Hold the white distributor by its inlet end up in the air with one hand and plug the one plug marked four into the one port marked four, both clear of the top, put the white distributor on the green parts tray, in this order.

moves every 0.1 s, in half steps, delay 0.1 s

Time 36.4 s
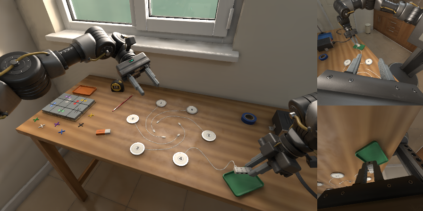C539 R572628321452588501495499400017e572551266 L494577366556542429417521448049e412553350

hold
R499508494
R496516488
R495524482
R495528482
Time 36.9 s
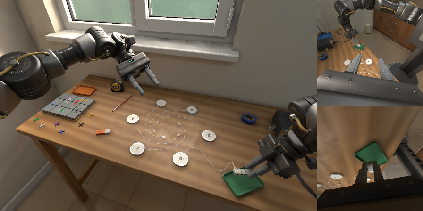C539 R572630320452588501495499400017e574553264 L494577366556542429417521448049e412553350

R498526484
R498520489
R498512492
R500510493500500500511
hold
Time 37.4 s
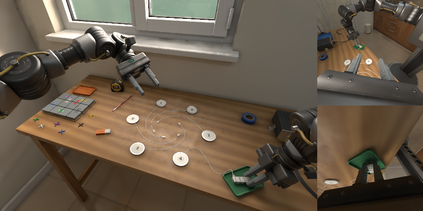C539 R571635317452588501495499400017e577556260 L494577366556542429417521448049e412553350

hold
hold
hold
hold
R498494499
R498484499500500500503
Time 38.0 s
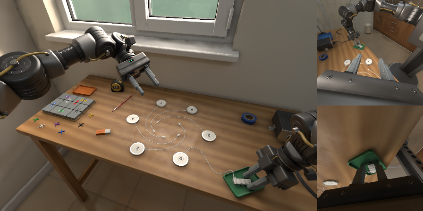C539 R571636316452588501495499400028e577556260 L494577366556542429417521448049e412553350

R500468500
R503450499500500500510
R507432500
R510420499500500500509e477440509
R512416501e468428512
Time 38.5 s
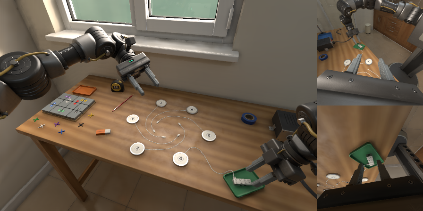C539 R572624316452588502495499400045e574547260 L494577366556542429417521448049e412553350

R512420501500500500503e465434517
R510436499
R504460501
R503482499
hold
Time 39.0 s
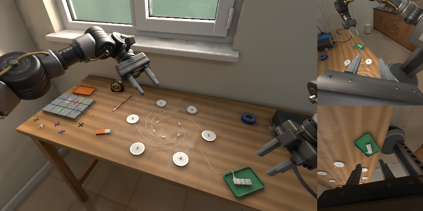C539 R574608316452588502495499400050e568537264 L494577366556542429417521448049e412553350

hold
hold
hold
hold
hold
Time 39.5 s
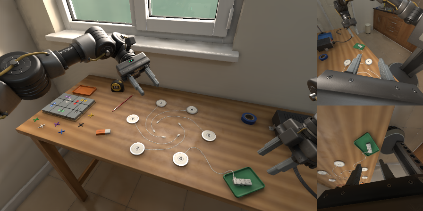C539 R575608316452588502495499400050e568537264 L494577366556542429417521448049e412553350

hold
hold
hold
hold
hold
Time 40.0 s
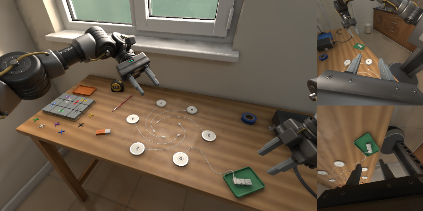C539 R575608316452588502495499400050e568537264 L494577366556542429417521448049e412553350

done
